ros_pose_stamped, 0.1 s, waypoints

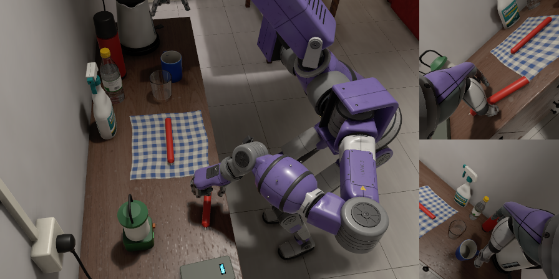R 434 -387 296, 0 0 -100, 100 0 0, 72, tips 15 -12 123, 15 105 124, 6 43 74, -10 40 66. L 476 173 47, 0 0 -100, -93 36 0, 35, tips 15 -12 124, 15 -81 126, 7 -44 74, -10 -40 66. Base. Camera 654 746 985, -20 -62 -76, -95 30 0
right_pose: {position: {x: 0.4345, y: -0.3870, z: 0.2956}, orientation: {x: 0.707, y: 0.707, z: 0.000, w: 0.000}}
right_gripper: {position: 0.0717}
right_thumb: {thumb_x: 0.0151, thumb_y: -0.0123, thumb_z: 0.1230}
right_index: {index_x: 0.0150, index_y: 0.1054, index_z: 0.1237}
right_middle: {middle_x: 0.0061, middle_y: 0.0434, middle_z: 0.0744}
right_ring: {ring_x: -0.0102, ring_y: 0.0400, ring_z: 0.0662}
left_pose: {position: {x: 0.4760, y: 0.1726, z: 0.0470}, orientation: {x: -0.568, y: 0.823, z: -0.002, w: 0.000}}
left_gripper: {position: 0.0355}
left_thumb: {thumb_x: 0.0147, thumb_y: -0.0121, thumb_z: 0.1241}
left_index: {index_x: 0.0147, index_y: -0.0813, index_z: 0.1257}
left_middle: {middle_x: 0.0066, middle_y: -0.0438, middle_z: 0.0738}
left_ring: {ring_x: -0.0100, ring_y: -0.0403, ring_z: 0.0658}
base: {forward: 0.0000, left: 0.0000, turn_left: 0.000}

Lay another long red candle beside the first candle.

right_gripper: {position: 0.0718}
right_thumb: {thumb_x: 0.0149, thumb_y: -0.0120, thumb_z: 0.1231}
right_index: {index_x: 0.0154, index_y: 0.1056, index_z: 0.1242}
right_middle: {middle_x: 0.0061, middle_y: 0.0434, middle_z: 0.0743}
right_ring: {ring_x: -0.0099, ring_y: 0.0402, ring_z: 0.0661}
left_pose: {position: {x: 0.4808, y: 0.1711, z: 0.0320}, orientation: {x: -0.569, y: 0.822, z: -0.001, w: 0.000}}
left_gripper: {position: 0.0221}
left_thumb: {thumb_x: 0.0147, thumb_y: -0.0231, thumb_z: 0.1241}
left_index: {index_x: 0.0147, index_y: -0.0703, index_z: 0.1247}
left_middle: {middle_x: 0.0066, middle_y: -0.0431, middle_z: 0.0727}
left_ring: {ring_x: -0.0101, ring_y: -0.0409, ring_z: 0.0651}
base: {forward: 0.0001, left: -0.0002, turn_left: 0.000}
